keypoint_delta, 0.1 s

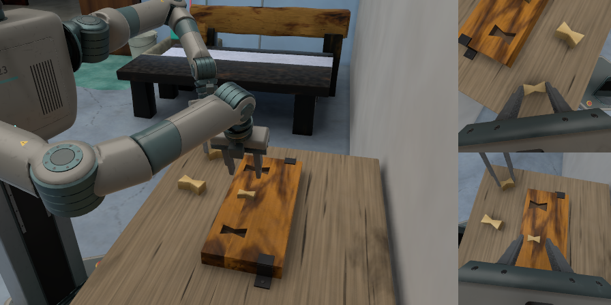R 32 551 828, 11 91 41, 97 0 -26, 59. L -54 647 1114, 13 92 -36, -94 0 -34, 59. Base. Camera 684, -1 51 86, 100 2 0

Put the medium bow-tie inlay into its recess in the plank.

R501498500499501500499501500 L502471494513501506486501496 B500500500
